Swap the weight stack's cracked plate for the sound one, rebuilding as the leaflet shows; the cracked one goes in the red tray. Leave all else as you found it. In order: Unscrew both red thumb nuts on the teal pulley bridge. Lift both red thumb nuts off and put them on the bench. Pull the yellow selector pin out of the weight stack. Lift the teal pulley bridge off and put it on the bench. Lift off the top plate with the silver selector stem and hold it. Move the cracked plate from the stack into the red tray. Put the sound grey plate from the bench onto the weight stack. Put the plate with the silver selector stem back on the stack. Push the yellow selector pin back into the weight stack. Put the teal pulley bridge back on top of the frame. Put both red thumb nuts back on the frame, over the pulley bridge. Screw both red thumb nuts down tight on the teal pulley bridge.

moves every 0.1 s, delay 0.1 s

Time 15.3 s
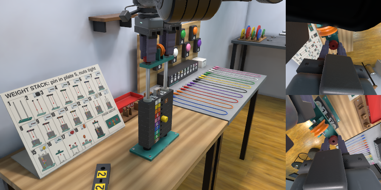C524 R520554470500600500443500582030e609500483 L502554447500600500557500418030e515500358

R500500501500446500500 L501500502500446500500
R500500501500446500500 L500500502500446500500
R500500501500446500500 L500500502501446500500e484500500
R500500501500446500500 L500500502501446500500
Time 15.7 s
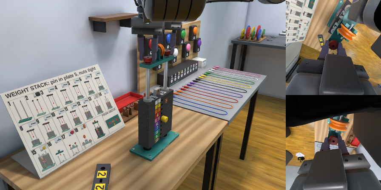C524 R520554470500600500401500514030e608500476 L503554447500600500599500486030e509500357

R500500501500447500500 L500500502500446500500
R500500501500446500500 L500500502500446500500
R500500501500446500500 L500500502500446500500
R500500501500447500500 L500500502500447500500
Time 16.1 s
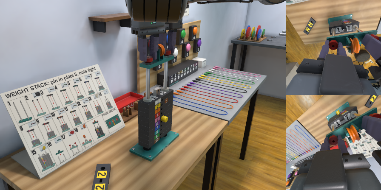C524 R520554470500600500423500437030e605500469 L503554447500600500577500563030e503500357

R500500501500454500500 L499500501500454500500
R500500501500462500500 L499500501500462500500
R500500501500472500500 L499500501500472500500
R500500501500482500510 L499500501500481500510
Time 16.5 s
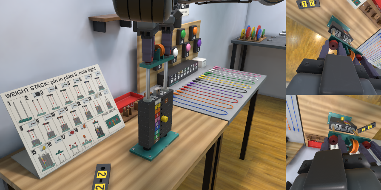C524 R520554470500600500482500402030e601500464 L503554447500600500518500598030e498500359

R500500501500491500509 L499500501500491500509
hold
hold
R499500499500503500500 L500500500500503500500
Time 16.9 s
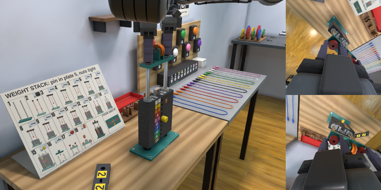C524 R520554471500600500499500400040e601500463 L502554447500600500500500600039e497500359

R500500499500516500500 L501500500500517500500
R500500500500532500500e505500506 L500500500500532500500
R500500500500544500500 L501500500500544500500
R499499500500551501500 L500500500500551500500
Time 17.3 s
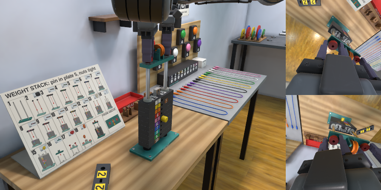C524 R520554470501600500475500403039e602500464 L502554447500600500525500597039e499500359

R500500501500554501500 L500500500500553500500
R501500500500554500500 L500500500500554500500
R500500499500554500500 L500500500500554500500
R500500499500554500500 L500500500500554500500
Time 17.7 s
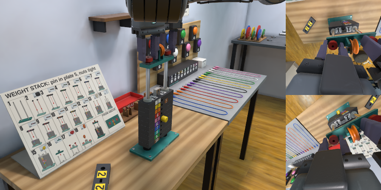C524 R520554470500600500413500451039e605500471 L503554447500600500587500550039e504500357

R500500501500554500500 L500500500500554500500
R500500500500554500500 L500500500500554500500
R500500500500554500500 L500500500500554500500
R500500500500554500500 L500500500500554500500
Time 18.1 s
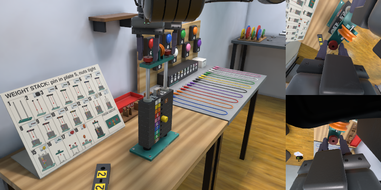C524 R520554470500600500405500530039e608500477 L503554447500600500595500470039e510500357

R500500500500553500500 L500500500500553500500
R500500500500553500500 L500500500500553500500
R500500500500554500500 L500500500500554500500
R500500500500554500500 L500500500500554500500e510500505
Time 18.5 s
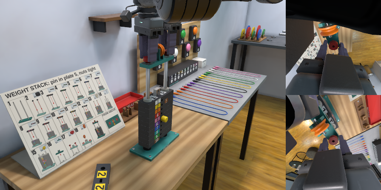C524 R520554470500600500458500591039e609500484 L503554447500600500543500410039e516500358

R500500500500554500500 L500500500500554500500
R500500500500553500500 L500500500500554500500
R500500500500554500500 L500500500500554500500
R500500500500553500500 L499500500500552500500
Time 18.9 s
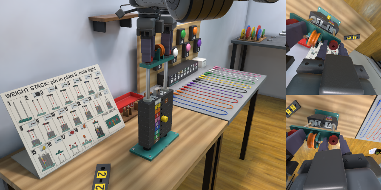C524 R520554470500600500537500593039e608500490 L503554447500600500462500407039e522500361

R500500500500546500500 L500500500500546500500
R500500500500538500500 L500500500500539500500
R500500500500528500500 L500500500500528500500
R500500500500518500500 L500500500500518500500
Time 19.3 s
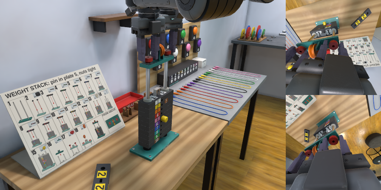C524 R520553470500600500589500546039e606500495 L502554447500600500411500454039e526500365

R500500499500509500500 L500500500500509500500
R500500500
hold
R500500500500500500461 L500500500500500500461
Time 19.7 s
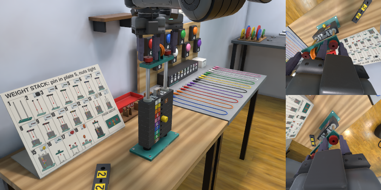C524 R520554470500600500595500530039e606500496 L503554447500600500405500470039e528500366

hold
hold
hold
hold
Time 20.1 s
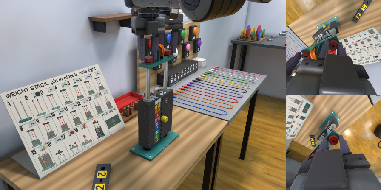C524 R520554470500600500595500530033e606500496 L502554447500600500405500470030e528500366

hold
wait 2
R500500500500483500500 L500500500500483500500
R500500500500466500500 L500500500500466500500
R500500500500455500500 L500500500500455500500
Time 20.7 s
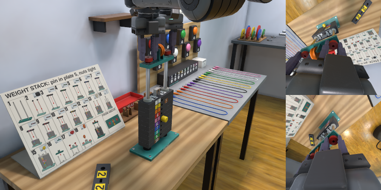C524 R520554470500600500592500539030e606500495 L502554447500600500408500461030e527500366

R500500500500449500500 L500500500500449500500
R500500500500446500500 L501500500500446500500
R500500500500446500500 L501500500500446500500
R500500500500446500500 L501500501500446500500
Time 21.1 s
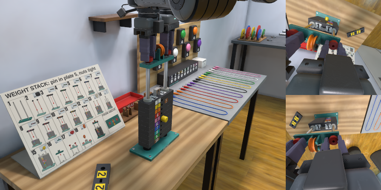C524 R520554470500600500541500591030e608500490 L502554447500600500459500409030e522500361

R500500500500446500500 L501500501500446500500
R500500501500446500500 L501500501500446500500
R500500501500446500500 L501500501500446500500
R500500501500446500500 L501500501500446500500
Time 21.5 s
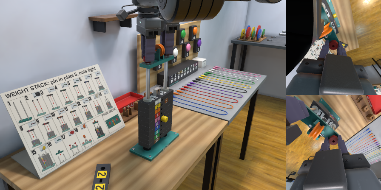C524 R520553470500600500461500592030e609500484 L502554447500600500539500408030e516500358

R500500501500446500500 L501500501500446500500
R500500501500446500500 L501500502500446500500
R500500501500447500500 L500500502500447500500
R500500501500446500500 L500500502501446500500
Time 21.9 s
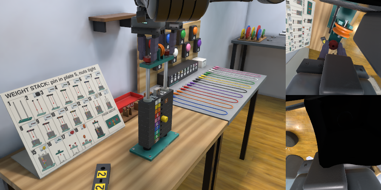C524 R520553470500600500406500534030e608500478 L502553447500600500594500466030e510500357

R500500501500446500500 L500500502501446500500
R500500501500446500500 L500500502500446500500
R500500501500446500500 L500500502500446500500
R500500501500446500500e490500481 L500500502501446500500
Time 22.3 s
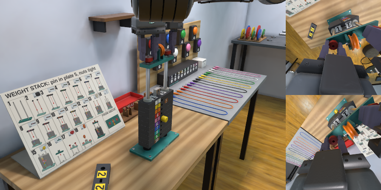C524 R520553470500600500411500454030e606500471 L503553447500600499589500546030e505500357

R500500501500447500500 L500500502501447500500
R500500501500453500500 L499500502500453500500
R500500501500462500500 L499500501500462500500
R500500501500472500500 L499500501500472501500
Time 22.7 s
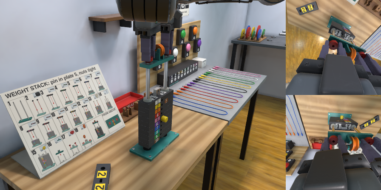C524 R520553470500600500469500405030e602500464 L503553447500600500531500595030e499500358

R500500501500482500510 L499500501500482501510
R500500501500491500509 L499500501500491500509
L499500501500497500500
R499500500
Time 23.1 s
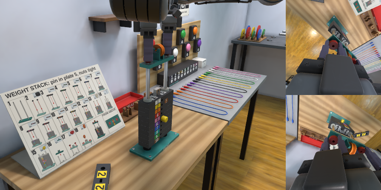C524 R520553470500600500499500400035e600500462 L503553447501600500501500600030e497500359

hold
hold
R500500500500503500500 L500500500500503500500
R500500500500517500500 L500500500500517500500
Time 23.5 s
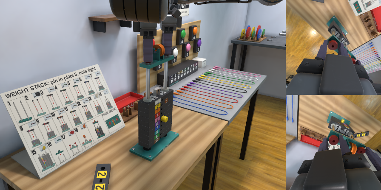C524 R520553470500600500500500400039e600500462 L502553447500600500500500600039e497500359

R500500500500532500500 L501500500500532500500e503500498
R500500500500544500500 L501500500500544500500
R500500500500551500500 L500500500500551500500
R500500500500553500500 L500500500500553500500
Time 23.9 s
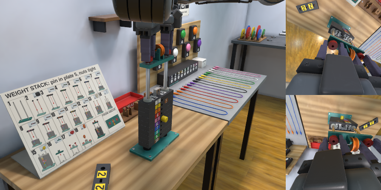C524 R520553470500600500457500410039e602500465 L503553447500600500543500590039e499500358

R500500500500554500500 L500500500500554500500
R500500500500554500500 L500500500500554500500
R501500500500554500500 L500500500500554500500
R500500500500554500500 L500500500500554500500
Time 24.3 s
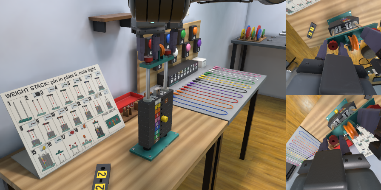C524 R520553470500600500405500469039e606500472 L503553447500600500595500531039e505500357

R500500500500554500500 L500500500500554500500
R500500500500553500500 L500500500500553500500
R500500500500553500500 L500500500500553500500
R500500500500554500500 L500500500500554500500
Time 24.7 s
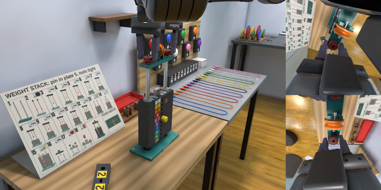C524 R520553470500600500413500549039e608500479 L503553447500600500587500451039e511500357

R500500500500554500500 L499500500500554500500
R500500501500554500500 L500500500500554500500
R500500500500553500500 L500500500500553500500
R500500500500553500500 L500500500500553500500
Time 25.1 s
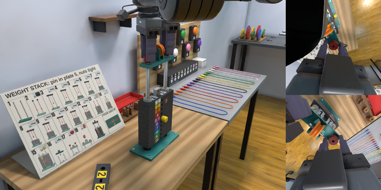C524 R520553470500600500477500597039e609500485 L503553447500600500523500403039e517500359

R500500500500554500500 L500500500500554500500
R500500500500554500500 L500500500500554500500
R500500500500553500500 L500500500500553500500
R500500500500547500500 L500500500500547500500
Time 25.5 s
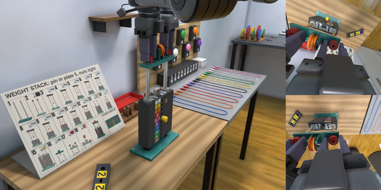C524 R520553470500600500556500583039e608500491 L503553447500600500444500417039e523500363

R500500500500539500500 L500500500500538500500
R500500500500527500500 L500500500500527500500
R500500500500518500500 L500500500500518500500
R500500499500509500500 L500500500500509500500
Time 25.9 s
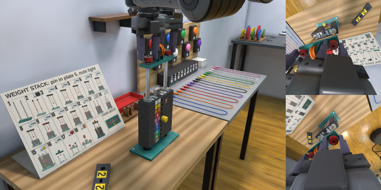C524 R520553470500600500593500538039e606500495 L503553447500600500407500462039e527500366

hold
L500500500
R500500500500500500461 L500500500500500500461
hold
hold
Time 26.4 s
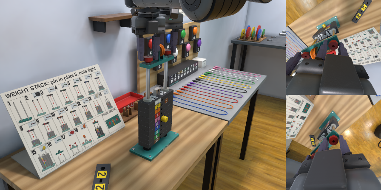C524 R520553470500600500595500530039e606500496 L503553447500600500405500470039e528500366

hold
hold
hold
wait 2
R500500500500483500500 L500500500500483500500
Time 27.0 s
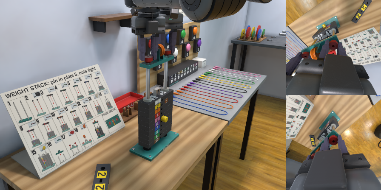C524 R520553470500600500595500530030e606500496 L502553447500600500405500470030e528500366

R500500500500466500500 L500500500500466500500
R500500500500455500500 L500500500500455500500
R500500500500449500500 L500500500500449500500
R500500500500447500500 L501500500500447500500
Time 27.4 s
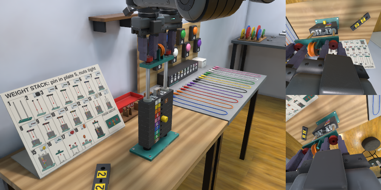C524 R520553470500600500574500568030e607500493 L502553447500600500426500432030e525500364

R500500500500446500500 L501500500500446500500
R500500500500446500500 L501500501500446500500
R500500501500446500500 L501500501500446500500
R500500501500446500500 L501500501500446500500
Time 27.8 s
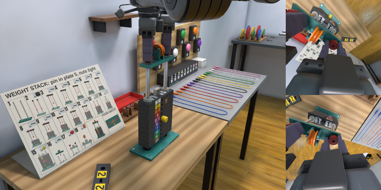C524 R520553470500600500501500600030e609500487 L502553447500600500499500400030e519500360

R500500501500446500500 L501500501500446500500
R500500501500446500500 L501500501500446500500
R500500501500446500500 L501500501500446500500
R500500501500446500500 L501500501500446500500
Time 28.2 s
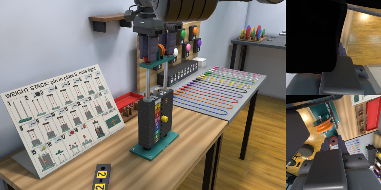C524 R520553470500600500427500569030e609500481 L502553447500600500573500432030e513500357

R500500501500446500500 L500500502501446500500
R500500501500446500500 L500500502501446500500
R500500501500446500500 L500500502500446500500
R500500501500446500500 L500500502500446500500
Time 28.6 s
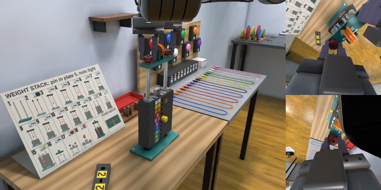C524 R520553470500600500400500493030e607500474 L503553447500600500600500507030e508500357

R500500501500446500500 L500500502501446500500e483500503
R500500501500446500500e490499482 L500500502501446500500
R500500501500448500500 L500500502500447500500
R500500501500454500500 L499500502500453500500
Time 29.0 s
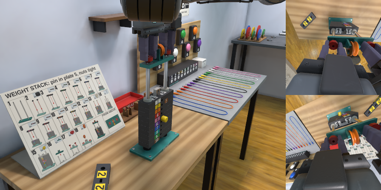C524 R520553470500600500437500422030e604500467 L503553447500600500563500578030e501500358

R500500501500461500500 L499500501500461500500
R500500501500472500500 L499500501500472500500
R500500501500482500510 L499500501500482500510
R500500501500491500509 L499500501500491500509
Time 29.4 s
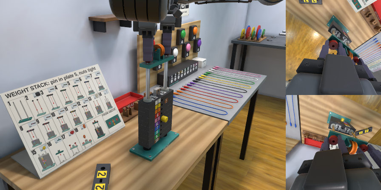C524 R520553470500600500491500400030e601500462 L503553447500600500509500600030e497500359

hold
hold
R499500499500503500500 L501500500500503500500
R500500499500516500500 L501500500500517500500
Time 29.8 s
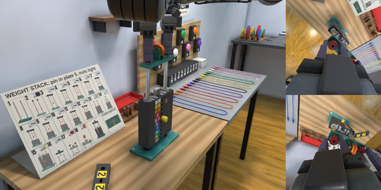C524 R520553471500600500499500400039e600500462 L502553447500600500500500600039e496500360

R500500500500532500500 L500500500500533500500
R500500500500545500500 L500500500500544500500
R500499500500551500500 L500500500500551500500
R500500500500553500500 L500500500501553500500
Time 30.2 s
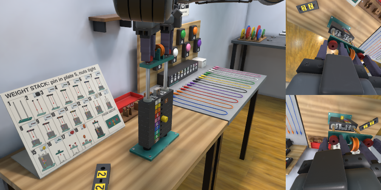C524 R520553470500600500457500410039e602500465 L503553447500600500543500590039e499500358

R500500500500554500500 L500500500501553500500
R500500500500554500500 L500500500500554500500
R500500500500553500500 L500500500500554500500
R500500500500554500500 L500500500500554500500
